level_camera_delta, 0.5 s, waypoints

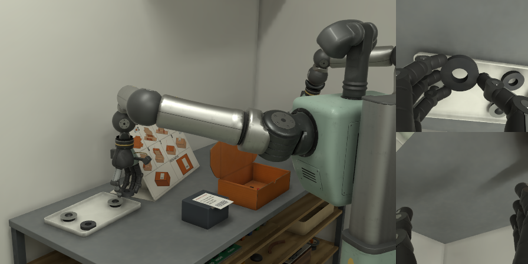R 433 501 1937, -12 94 32, -93 1 -37, 126, tips 0 -76 145, 23 73 147, 0 74 147, -23 74 147. L -228 621 1509, -1 100 -1, -48 -1 -88, 43, tips 0 28 144, 23 -27 146, 0 -33 147, -23 -21 145. Base. Camera 721, 1 27 96, 100 -2 0

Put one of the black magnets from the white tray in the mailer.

R500500501t500500500i500500500m500500500r500500500 L695478505500510499486t500481494i500510498m500520496r500503500 B500500500
